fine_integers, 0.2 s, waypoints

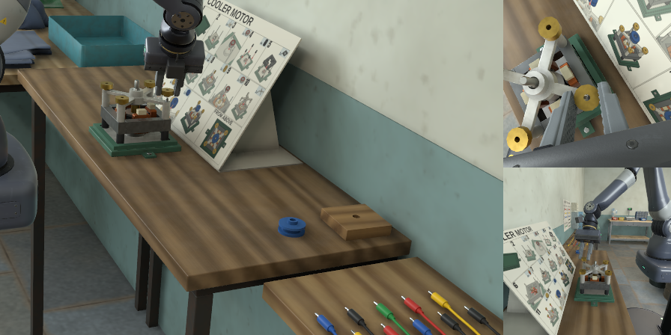R 487 194 949, 12 50 -86, 97 -26 -1, 26. Camera -128 -1303 1442, 45 81 -37, 89 -44 10
48714,19442,94859,-21755,-16667,-5908,2580

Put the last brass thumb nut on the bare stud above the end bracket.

48707,19453,94393,-21774,-16670,-5877,35
